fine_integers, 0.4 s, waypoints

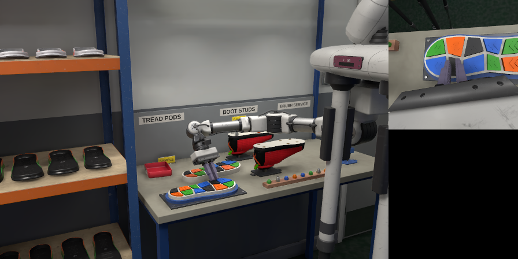R 458 479 56, -55 -27 -79, -45 89 1, 12. Base. Camera -907 768 597, 96 -15 -23, -16 -99 -2
45798,47872,5579,5823,-24248,1895,1226,0,0,0

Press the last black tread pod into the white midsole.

45787,47874,3973,5820,-24271,1892,1226,4,4,1
